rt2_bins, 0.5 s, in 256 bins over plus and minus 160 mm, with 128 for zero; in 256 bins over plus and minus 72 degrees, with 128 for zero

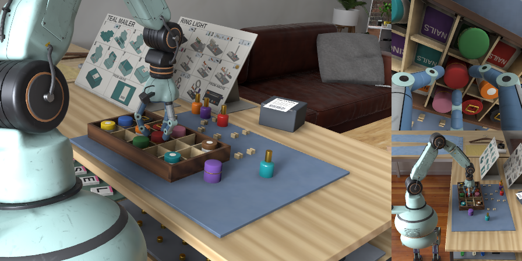R 138 -421 66, 0 0 -100, 100 -4 0, 45, tips 0 -31 146, 26 15 146, -26 15 146. Base. Camera -789 271 518, 70 -62 -36, -64 -76 6

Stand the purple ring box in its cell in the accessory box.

0 86 125 147 128 128 127 161 128 126 128 131 130 128 125 130 128 128 128 128
